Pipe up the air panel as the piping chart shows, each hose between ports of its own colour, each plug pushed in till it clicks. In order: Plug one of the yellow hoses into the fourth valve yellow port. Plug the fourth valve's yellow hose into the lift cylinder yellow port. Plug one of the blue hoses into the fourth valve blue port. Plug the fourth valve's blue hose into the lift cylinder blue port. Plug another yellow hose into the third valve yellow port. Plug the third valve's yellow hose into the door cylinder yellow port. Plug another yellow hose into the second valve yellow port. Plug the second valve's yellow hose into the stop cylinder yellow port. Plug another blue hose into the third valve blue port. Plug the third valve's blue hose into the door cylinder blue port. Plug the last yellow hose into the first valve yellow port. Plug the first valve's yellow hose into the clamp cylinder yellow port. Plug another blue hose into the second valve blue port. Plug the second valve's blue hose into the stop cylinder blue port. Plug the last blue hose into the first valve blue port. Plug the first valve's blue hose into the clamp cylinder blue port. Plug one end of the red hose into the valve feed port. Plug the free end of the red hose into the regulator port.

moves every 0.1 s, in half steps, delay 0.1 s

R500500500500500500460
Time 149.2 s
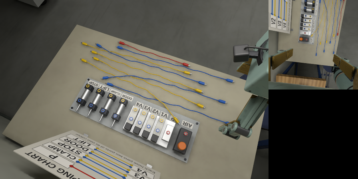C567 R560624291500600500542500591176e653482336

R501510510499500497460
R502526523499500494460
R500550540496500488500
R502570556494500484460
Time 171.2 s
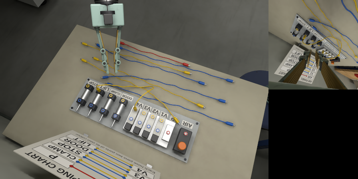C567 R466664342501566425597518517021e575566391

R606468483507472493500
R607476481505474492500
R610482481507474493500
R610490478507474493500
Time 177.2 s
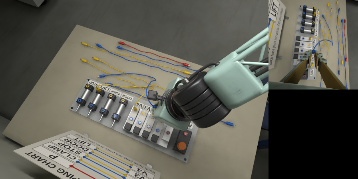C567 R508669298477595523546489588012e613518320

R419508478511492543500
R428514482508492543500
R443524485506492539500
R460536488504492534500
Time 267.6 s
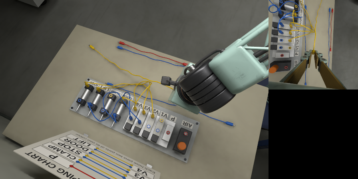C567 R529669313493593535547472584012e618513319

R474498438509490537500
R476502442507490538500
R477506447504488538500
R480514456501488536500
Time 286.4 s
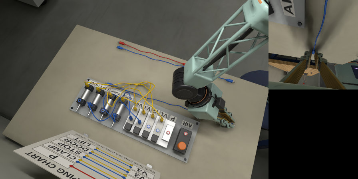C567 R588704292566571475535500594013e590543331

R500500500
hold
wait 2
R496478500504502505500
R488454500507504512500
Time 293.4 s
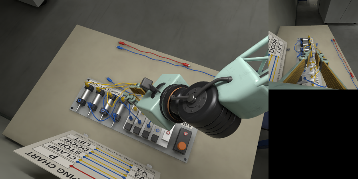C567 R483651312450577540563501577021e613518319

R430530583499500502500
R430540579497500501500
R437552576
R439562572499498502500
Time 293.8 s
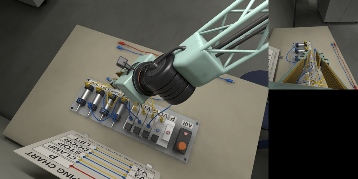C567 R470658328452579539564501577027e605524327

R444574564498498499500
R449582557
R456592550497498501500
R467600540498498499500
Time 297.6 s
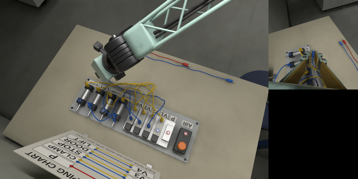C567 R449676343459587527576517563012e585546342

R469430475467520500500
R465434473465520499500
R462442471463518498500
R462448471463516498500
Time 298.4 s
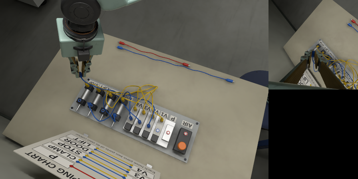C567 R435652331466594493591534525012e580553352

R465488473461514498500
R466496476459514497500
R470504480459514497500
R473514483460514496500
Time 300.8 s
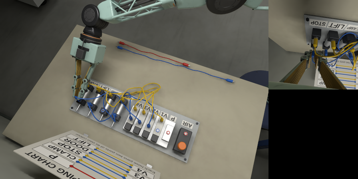C567 R422688323467558425591500459012e564609380

R502514501
R500520500
R500524500
R500528500
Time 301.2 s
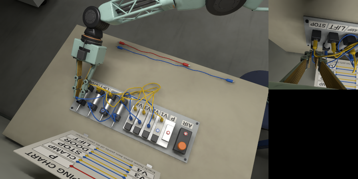C567 R422690323467557425591500459012e564611380

R502528501
R502532501
hold
hold
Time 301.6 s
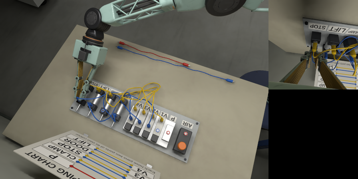C567 R422692323466556424591500459013e564612381

hold
R500512500
R500502500504498498510
R500500500503498499508
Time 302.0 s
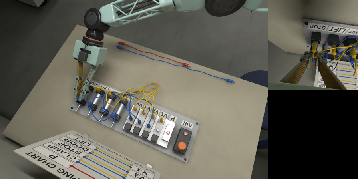C567 R422692323466557425591500459012e564612380

R500500500500500500500
hold
hold
hold
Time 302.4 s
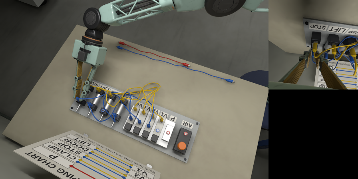C567 R422692323467557425591500459021e564612380

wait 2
R506486513500496500500
R516466527502490504500
R525442535506480509500
R534430532512474515500
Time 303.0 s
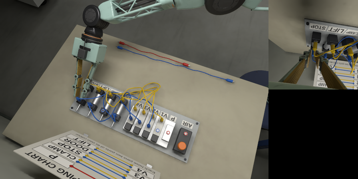C567 R423689326468557425593502462021e564609382

R542430527516470515500
R554428523517468514500
R568434520516468508500
R583432515514468504500
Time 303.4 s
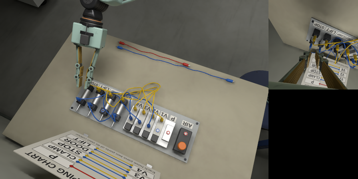C567 R432675332476561425597516481021e566593385

R591436514513468501500
R595446511514470497500
R601456510512472493500
R605460511509474494500
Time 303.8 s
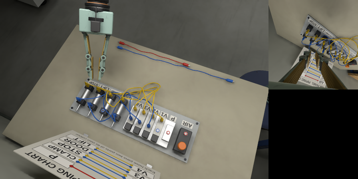C567 R453661335489567427598521504021e575563386

R606468509509474494500
R608472510510474492500
R606478509508474491500
R609484508507476490500
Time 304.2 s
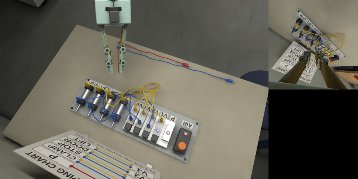C567 R473655337498571429596520518021e582548386

R611486509507476490500
R612490508507476493500
R609494508507476493500
R610498507505476492506
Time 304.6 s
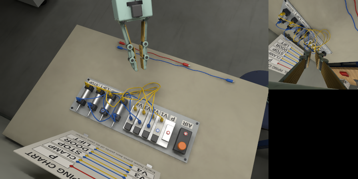C567 R496652339510573432593517532021e591533385

R609502508507476490500
R609506508507476490500
R609510508505476492500
R609512508505476492500
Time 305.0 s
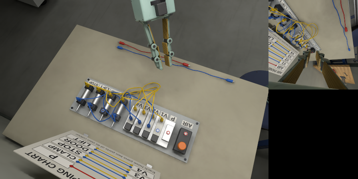C567 R522653341522575437587513547027e600520384

R607516507505474492500
R607520507505474492500
R607524507504474491500
R605526506504474491500
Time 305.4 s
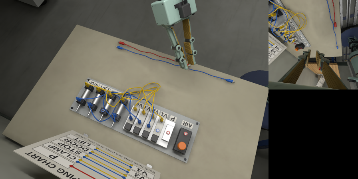C567 R542656342532575443581510558027e604515383

R604532505503474492500
R604538505503474492500
R600544507505472492500
R596548507505470492500
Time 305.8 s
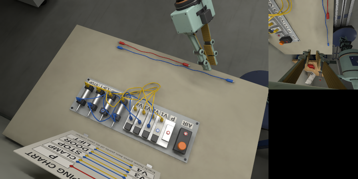C567 R567664344545574450569507572027e607512380

R592556505503470492500
R588562504503470492500
R579574503503470492500
R570582502503470492500
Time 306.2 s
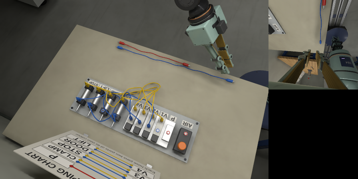C567 R587676345557572461553504585027e602517375

R554590501503472495500
R538588501505478496500
R523568501506486499500
R512544500504492500500
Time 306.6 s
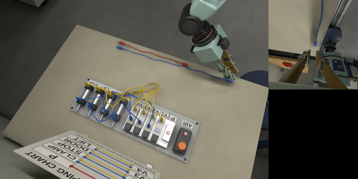C567 R597693345565570471539502592027e594528370

R504520500
hold
hold
hold
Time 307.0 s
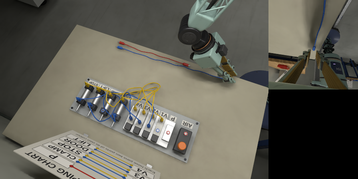C567 R598699345567570475535500594027e591532368

R500512500500500500493
R499524502500502500500
R499526502
R500518500
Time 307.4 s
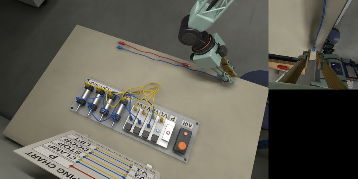C567 R598702345566570475536500593021e589535368

R500512500
R500506500
hold
R500500500500500500480
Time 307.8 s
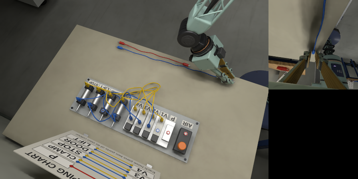C567 R598704345566570474536500593020e588536368

hold
hold
hold
hold
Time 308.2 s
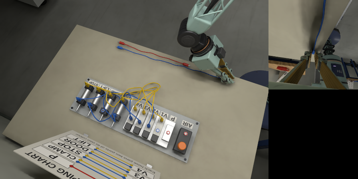C567 R598704345566570474536500593013e588536368

hold
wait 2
R496478495503502507500
R489456491509504513500
R477438480518502521500
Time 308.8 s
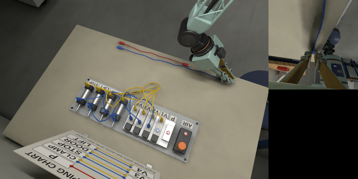C567 R598703345565571474537500593012e590534368

R464436467524498525500
R452436457528494527500
R445444453529492528500
R438450448527494529500
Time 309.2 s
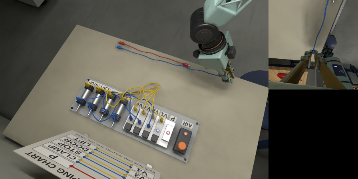C567 R591689339551585486537492592012e605515357

R431454444524496530500
R423454438522498533500
R420458436519498534500
R418462435516498534500
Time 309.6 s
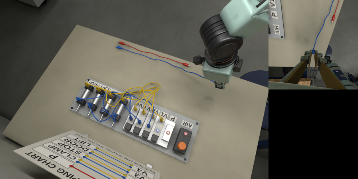C567 R576679327533594504537483591012e618505342

R416466434514498533500
R415470433513498535500
R412472434512498536500
R412476434511498538500
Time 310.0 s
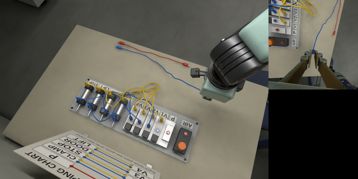C567 R558671313511598516541481589012e625502331

R413480432511498538500
R410486433510496540500
R412490434510496540500
R417496437509494541500
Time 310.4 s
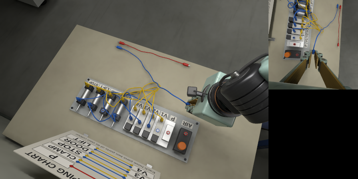C567 R540666299487596523544485589012e627504320

R421502442508492543500
R431512448507492545500
R441524455503492543500
R457536467502492537500
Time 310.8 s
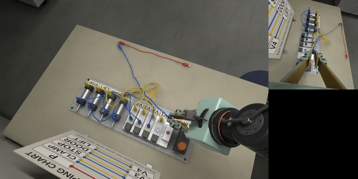C567 R523666286461588528544491589012e627510308

R471548479503492533500
R483564486502494527500
R491574492502496523500
R497564498505498515500
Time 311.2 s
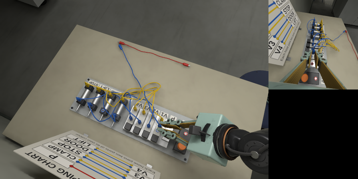C567 R516678280440575527541500591012e623521297

R500544500505498508500
R502524501
hold
R501502503500500500500
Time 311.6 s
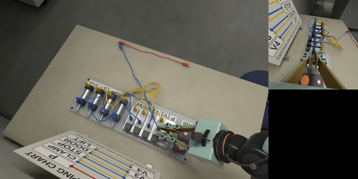C567 R516686280436571528540500591012e621526294

hold
hold
hold
R501508503503500502500
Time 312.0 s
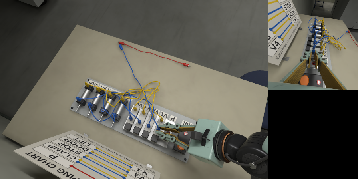C567 R516686280436571528540501591012e621526294

R501514503504500505500
R500514500503500507500
R501510498
R502510501
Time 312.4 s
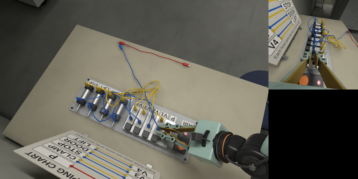C567 R516688280433569529540500591012e620529292

R501510503
R499508502
hold
hold
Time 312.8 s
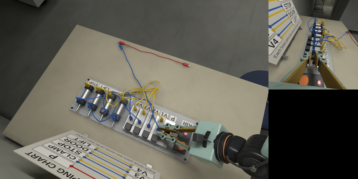C567 R516689280433568529540500592012e620529291

hold
R501510503
R499514502
R499520502
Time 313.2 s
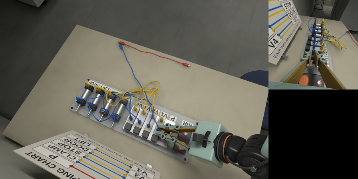C567 R516689280433568529540500592012e619530291

R502522501
R502528501
R502530501
hold
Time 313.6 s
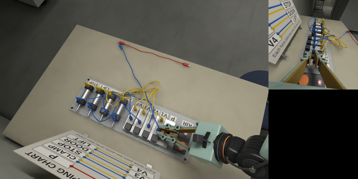C567 R516691280432567530540500591013e619531290

R501522503
hold
hold
R502510501
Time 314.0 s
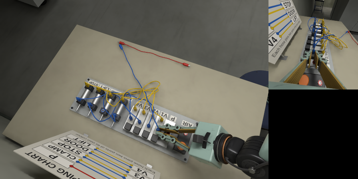C567 R516692280432566530541500591012e619532289

R501502503497500493510
R501500503499500494508
hold
R500500500
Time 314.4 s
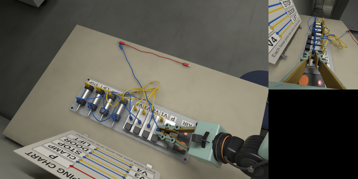C567 R516692280433568530540500591019e619531290

R500500500498500499500
R500500500
hold
hold
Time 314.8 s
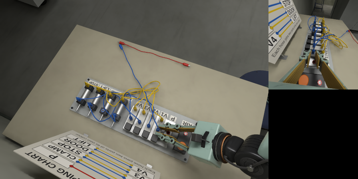C567 R516691280434569529540500591021e619531291

hold
R512482496500502500500
R523460491500506500500
R525428497497512501500
R518410512497518501500
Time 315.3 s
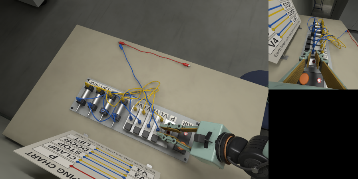C567 R519686279434569531543501590021e624525291

R503404535498520499500
R486412555499520497500
R471430574499520497500
R465440584498518499500
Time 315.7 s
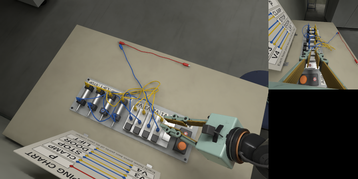C567 R519669286438569537553502585021e628516298

R459454590500516500500
R456462593500514500500
R455472595500514500500
R454480597502512501500
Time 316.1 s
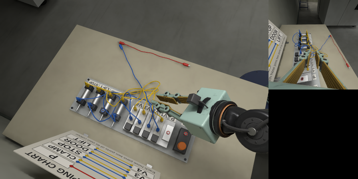C567 R511658305443571542562503578021e626510310

R453490596502510501500
R453494596502510501500
R453498598502510501500
R453504598502510501506
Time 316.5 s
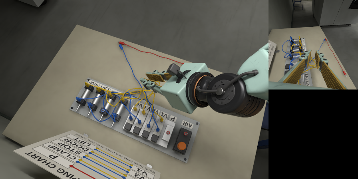C567 R501655326448571547569503573021e620510321

R453510598502510501500
R454514597502510501500
R453518596502510501500
R453524596500510500500
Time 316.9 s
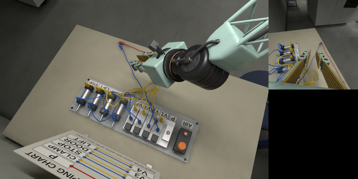C567 R491657347452572551574502567027e612514332

R454532594499508502500
R455536592501508503500
R457542589501510503500
R456548586500510500500
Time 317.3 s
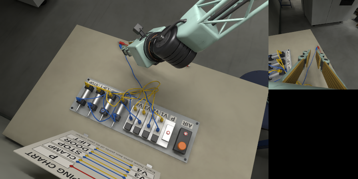C567 R481663367457573554579502561027e602522342

R457554584500510500500
R461562579499510502500
R464572570501510503500
R470582561501510503500
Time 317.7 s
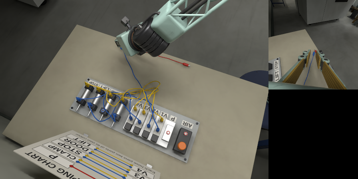C567 R471676387464574556585501553027e588538353

R475590546500508500500
R482590531500506500500
R489570517502502501500
R496546507502500501500
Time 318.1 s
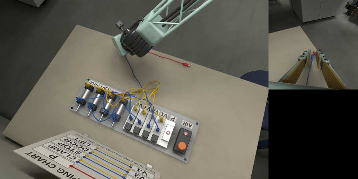C567 R467692396469575558588500547027e581551356

R498518499
hold
hold
R500500500
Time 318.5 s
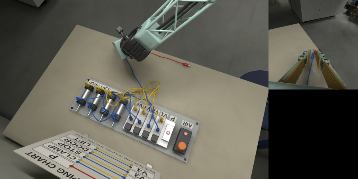C567 R466699397469574559588500547027e579555356

R500504500500500500493
R500512500
R498522499500502500500
R500526500
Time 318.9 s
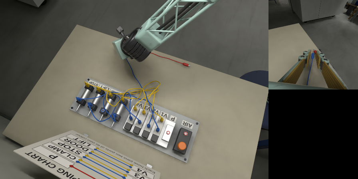C567 R466700397469574559588500547020e578556356

R500522500
R500512500
hold
hold
